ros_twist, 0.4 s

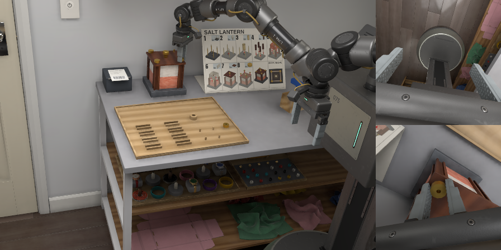R 458 -737 176, -1 1 -100, 73 68 0, 24. L 369 112 307, 0 0 -100, 0 -100 0, 110. Base. Camera 1111 1042 982, -32 -79 -52, -94 33 8

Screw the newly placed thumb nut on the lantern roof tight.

right_twist: {linear: {x: 0.001, y: -0.001, z: -0.001}, angular: {x: 0.00, y: 0.00, z: -2.22}}
right_gripper: {position: 0.013}
left_twist: {linear: {x: 0.000, y: 0.000, z: 0.000}, angular: {x: 0.00, y: 0.00, z: 0.00}}
left_gripper: {position: 0.110}
cmd_vel: {linear: {x: 0.000, y: 0.000}, angular: {z: 0.000}}
